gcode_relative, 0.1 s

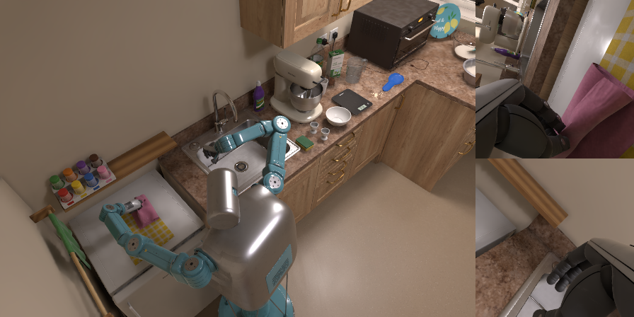R 431 -253 1122, 9 -2 -100, 99 -14 9, 36, tips 15 21 124, 21 72 125, 4 73 125. L 669 117 915, 39 -22 -89, 28 95 -11, 1, tips 15 -40 124, 21 -57 125, 4 -56 125. Base. Camera -425 506 2399, 44 -49 -75, -79 -61 -6

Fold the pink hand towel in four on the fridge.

T1 G91 G1 X0.0 Y0.0 Z0.0 A0.0 B0.0 C0.0 S36.1
T2 G91 G1 X0.8 Y2.1 Z-2.0 A0.0 B0.0 C0.0 S0.0
